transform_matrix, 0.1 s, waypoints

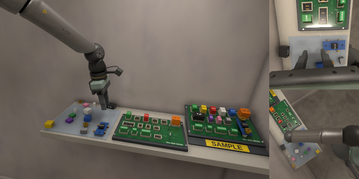R 623 52 81, 14 -10 -99, -71 -70 -3, 37. Base. Camera 323 -486 401, 61 70 -37, 77 -63 6
matrix: 0.689 -0.711 0.137 0.623 -0.704 -0.702 -0.103 0.052 0.169 -0.026 -0.985 0.081; gripper: 0.037
base: 0.000 0.000 0.000

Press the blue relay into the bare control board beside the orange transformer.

matrix: 0.668 -0.673 0.318 0.558 -0.610 -0.740 -0.283 0.099 0.426 -0.005 -0.905 0.071
